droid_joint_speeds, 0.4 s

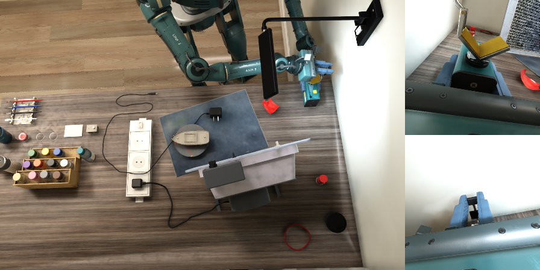R joints 64 -4 -87 70 25 -16 -139, 511 273 927, 41 86 -28, 90 -43 0, 17. L joints -7 30 -14 93 -26 14 53, 511 230 801, 90 -43 -4, -43 -90 0, 50. Torso joints 378. Base. Camera 899 -367 2039, -32 8 -94, 44 89 -7

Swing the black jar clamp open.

[0.00, 0.00, 0.00, 0.00, 0.00, 0.00, 0.00, 0.48, 0.00, 0.00, 0.00, -0.01, 0.00, 0.00, 0.00, 0.38, 0.000, 0.000, 0.000, 0.000]
